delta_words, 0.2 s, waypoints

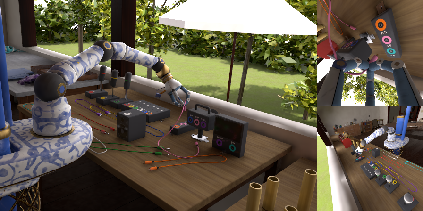R 155 476 1499, 58 75 -33, 28 20 94, 1, tips 0 -10 133, 5 2 130, -8 5 133. Base. Camera 1376, 1 31 95, 100 -5 0

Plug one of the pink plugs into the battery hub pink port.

R down 31 away 6 tipnear 4 ccw 1 tipright 1 close 1t500506496i494497496m508494493 B500500500
